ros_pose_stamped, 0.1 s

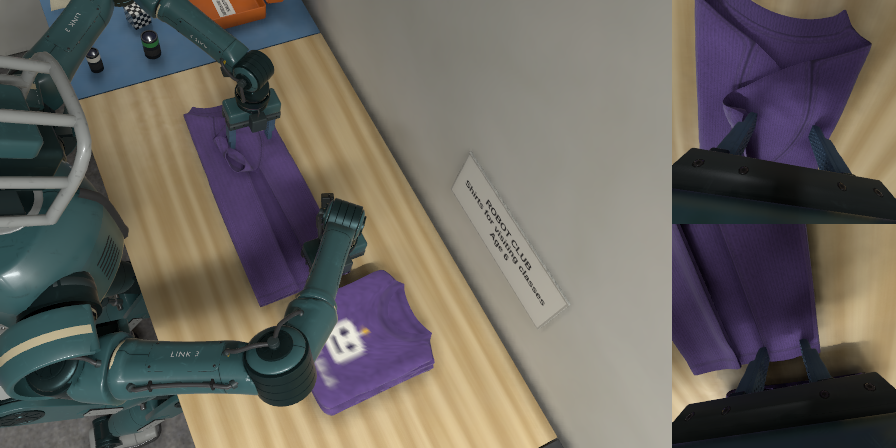R 498 -134 19, -6 -1 -100, 100 7 -6, 44. L 451 213 21, -6 0 -100, 100 6 -6, 73. Base. Camera 243 -544 1134, 25 40 -88, 93 -36 10
right_pose: {position: {x: 0.4977, y: -0.1336, z: 0.0187}, orientation: {x: -0.683, y: -0.730, z: 0.022, w: 0.020}}
right_gripper: {position: 0.0435}
left_pose: {position: {x: 0.4505, y: 0.2130, z: 0.0210}, orientation: {x: -0.685, y: -0.728, z: 0.023, w: 0.021}}
left_gripper: {position: 0.0728}
base: {forward: 0.0000, left: 0.0000, turn_left: 0.000}

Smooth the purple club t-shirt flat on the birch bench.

right_pose: {position: {x: 0.4946, y: -0.1332, z: 0.0177}, orientation: {x: -0.683, y: -0.730, z: 0.022, w: 0.020}}
right_gripper: {position: 0.0484}
left_pose: {position: {x: 0.4451, y: 0.2133, z: 0.0200}, orientation: {x: -0.684, y: -0.729, z: 0.024, w: 0.020}}
left_gripper: {position: 0.0822}
base: {forward: -0.0003, left: 0.0000, turn_left: 0.000}
